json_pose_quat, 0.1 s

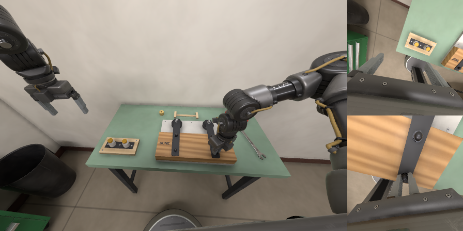R 397 -235 938, 0 0 -100, 37 -93 0, 16. L 504 383 1145, 0 0 -100, 0 -100 0, 110. Base. Camera 132 -6 1455, 71 -5 -70, -7 -100 0
{"right": {"position": [0.397, -0.235, 0.938], "rotation": [0.000, -0.983, -0.186, -0.001], "gripper": 0.016}, "left": {"position": [0.504, 0.383, 1.145], "rotation": [0.000, 1.000, 0.000, 0.001], "gripper": 0.110}, "base": [0.000, 0.000, 0.000]}

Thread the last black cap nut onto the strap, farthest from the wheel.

{"right": {"position": [0.397, -0.235, 0.937], "gripper": 0.027}}
